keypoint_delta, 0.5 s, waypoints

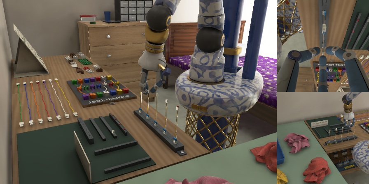R 38 300 822, -9 97 21, -99 -10 4, 15, tips 0 -15 146, 14 8 147, -13 8 147. Camera 430, 0 36 93, 100 -1 0

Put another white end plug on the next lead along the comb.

R490500520518504462518509464t500501500i499501501m500500500
